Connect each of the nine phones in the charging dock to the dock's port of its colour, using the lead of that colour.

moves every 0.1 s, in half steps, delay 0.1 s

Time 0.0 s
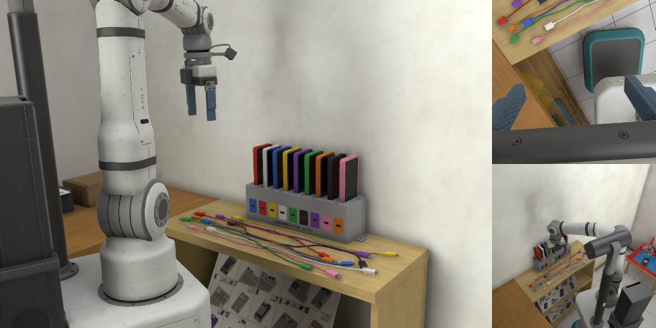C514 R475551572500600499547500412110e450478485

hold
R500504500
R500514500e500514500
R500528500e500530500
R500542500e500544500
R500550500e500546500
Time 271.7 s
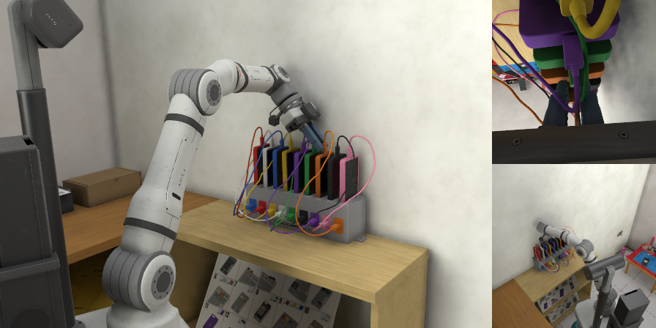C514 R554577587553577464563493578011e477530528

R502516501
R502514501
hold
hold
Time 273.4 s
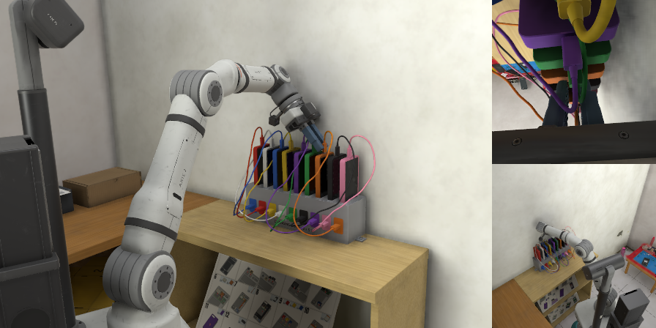C514 R554577587552577463563495578011e477530529

R504526497
R504526497
hold
hold
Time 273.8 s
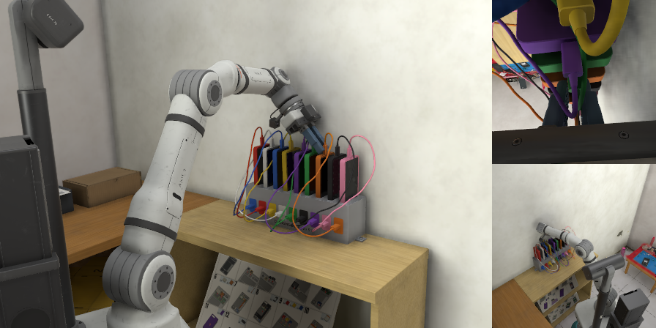C514 R555578587553576463562494578011e477530529

R500516500
R500510500
R500506500
R500504500
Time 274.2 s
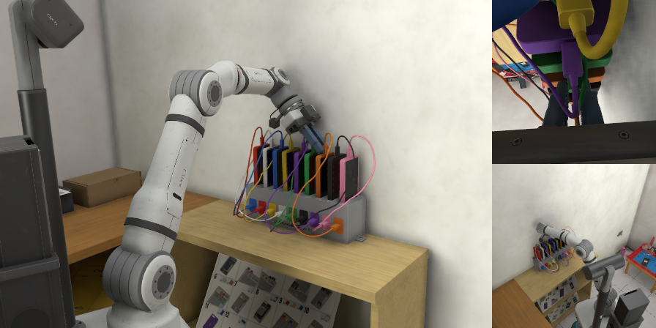C514 R555578587553576463563494578011e477530529

R500502500
hold
hold
R499494502
R497488501
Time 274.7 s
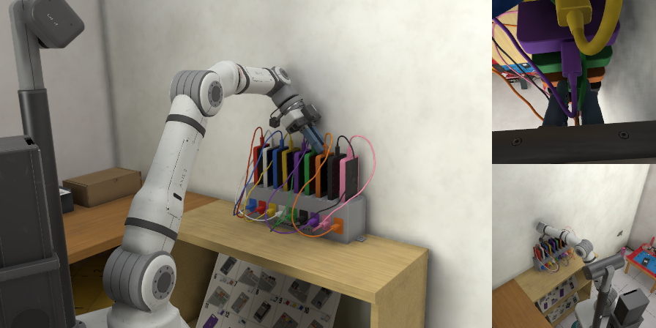C514 R555578587552577463563495578011e477530529

R497488501
hold
hold
R500498500
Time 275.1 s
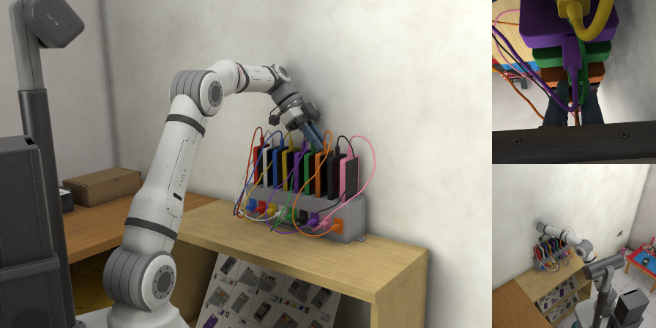C514 R554576587552577463563495578011e477530529

hold
R500498500
hold
R500502500
R501510498
R502514497500500500510
R502510497500500500507
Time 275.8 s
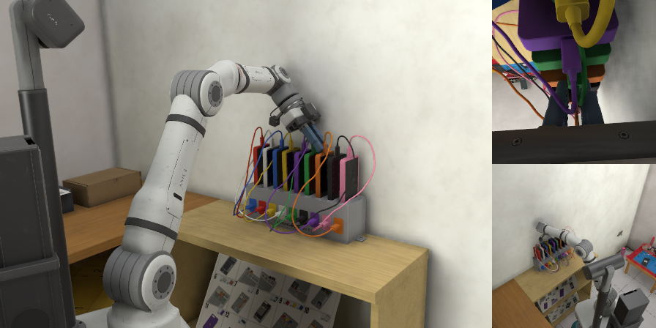C514 R554578587552577463563495578011e477530529

hold
hold
R497494501
R491484504
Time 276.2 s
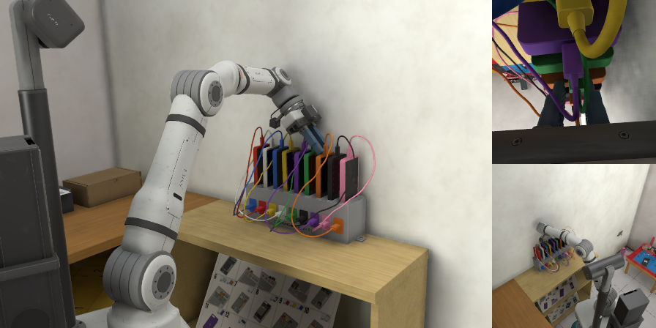C514 R555578587552577463563495578018e477530529

R481468510
R469446515
R461432513500500500540
R458434497500500500540
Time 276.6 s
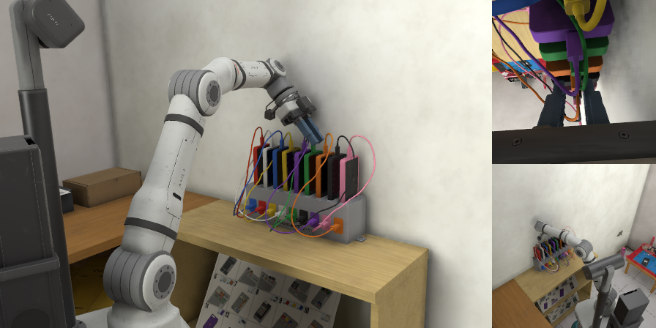C514 R549569589552577463563495578018e475530530

R455448475500500500540
R447466450500500500540
R438480434
R432490426
